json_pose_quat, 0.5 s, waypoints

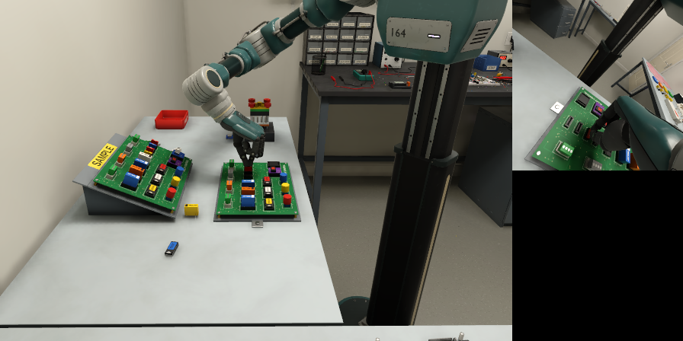R 309 -261 52, 0 1 -100, -76 65 0, 0, tips 16 41 124, 18 51 126, 7 43 69, -10 40 62, -21 40 56. Base. Camera 876 420 456, -59 -68 -44, -76 65 1
{"arm": {"position": [0.309, -0.261, 0.052], "rotation": [0.003, -0.418, 0.908, 0.002], "gripper": 0.000, "thumb": [0.016, 0.041, 0.124], "index": [0.018, 0.051, 0.126], "middle": [0.007, 0.043, 0.069], "ring": [-0.010, 0.040, 0.062], "little": [-0.021, 0.040, 0.056]}, "base": [0.000, 0.000, 0.000]}

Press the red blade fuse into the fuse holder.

{"arm": {"position": [0.307, -0.262, 0.036], "rotation": [0.002, -0.423, 0.906, 0.003], "thumb": [0.018, 0.069, 0.110], "index": [0.022, 0.023, 0.111], "middle": [0.007, 0.043, 0.064], "ring": [-0.010, 0.041, 0.058], "little": [-0.021, 0.041, 0.052]}, "base": [0.000, 0.000, 0.001]}
